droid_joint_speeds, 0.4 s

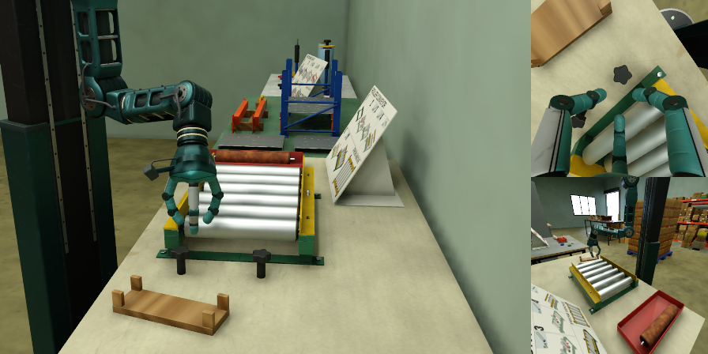R joints 0 -6 108 -29 -76 -133, 382 -51 113, -3 0 -100, -68 73 2, 46, tips 0 -31 153, 27 16 152, -27 16 152. Torso joints 834. Base. Camera 1078 -813 551, -53 78 -32, 82 57 1

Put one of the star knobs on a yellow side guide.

[0.19, -0.08, -0.19, -0.01, 0.30, 0.08, 0.69, 0.000, 0.000, 0.000, 0.000, 0.000, 0.000, 0.000, 0.000, 0.000, 0.000, 0.000, 0.000, 0.000]
